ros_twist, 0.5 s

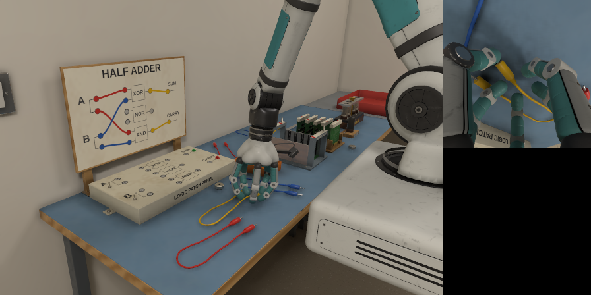R 425 -78 22, 0 15 -99, 5 99 15, 53, tips 0 -46 147, 21 -7 147, 17 23 147, -17 24 147, -21 -7 147. Base. Camera 24 591 440, 56 -75 -35, -80 -61 1

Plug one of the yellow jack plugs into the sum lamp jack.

twist: {linear: {x: 0.000, y: 0.000, z: 0.000}, angular: {x: 0.02, y: 0.00, z: 0.00}}
gripper: {position: 0.055}
thumb: {thumb_x: 0.000, thumb_y: -0.009, thumb_z: -0.002}
index: {index_x: -0.018, index_y: 0.006, index_z: 0.000}
middle: {middle_x: 0.000, middle_y: 0.000, middle_z: 0.000}
ring: {ring_x: 0.000, ring_y: 0.000, ring_z: 0.000}
little: {little_x: 0.018, little_y: 0.006, little_z: 0.000}
cmd_vel: {linear: {x: 0.000, y: 0.000}, angular: {z: 0.000}}
